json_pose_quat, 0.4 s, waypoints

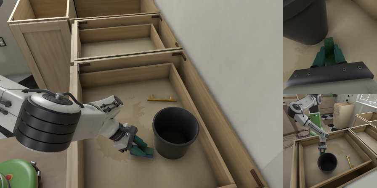R 839 -102 33, 65 -27 -71, -39 -92 0, 30. Camera 738 -488 779, 16 67 -73, 98 -21 2
{"arm": {"position": [0.839, -0.102, 0.033], "rotation": [0.074, 0.906, -0.182, 0.374], "gripper": 0.030}}

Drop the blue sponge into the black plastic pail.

{"arm": {"position": [0.839, -0.112, 0.030], "rotation": [0.073, 0.907, -0.179, 0.374], "gripper": 0.021}}
